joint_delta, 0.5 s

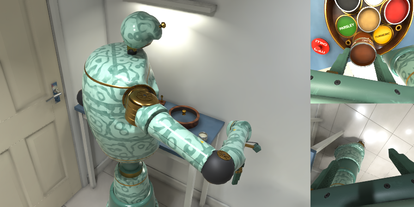R joints 80 59 -97 114 -130 92 -151, 386 -277 224, 0 0 -100, 0 -100 0, 110. L joints -50 -13 42 139 60 -110 16, 26 374 101, 0 1 -100, 30 -95 -1, 52. Torso joints 519. Base. Camera -61 -974 1051, 15 82 -55, 99 -17 3

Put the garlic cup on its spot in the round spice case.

R500501500500501500499500 L496523454426431602469490 B500500500
